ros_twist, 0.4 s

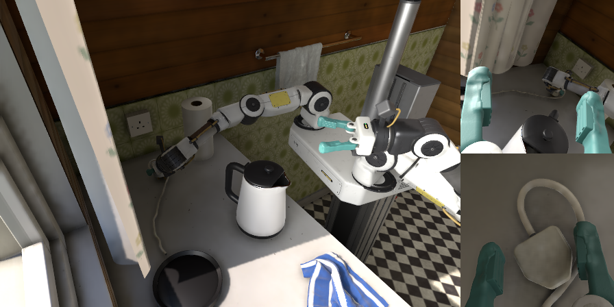R 672 -216 51, 23 -70 -67, -93 -36 5, 59. L 354 252 410, 85 -52 -7, -51 -85 11, 72. Camera 723 674 747, -28 -75 -60, -94 35 0

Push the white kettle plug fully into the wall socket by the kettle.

right_twist: {linear: {x: 0.001, y: -0.007, z: -0.027}, angular: {x: 0.00, y: 0.00, z: 0.00}}
right_gripper: {position: 0.059}
left_twist: {linear: {x: 0.000, y: 0.000, z: 0.000}, angular: {x: 0.00, y: 0.00, z: 0.00}}
left_gripper: {position: 0.072}
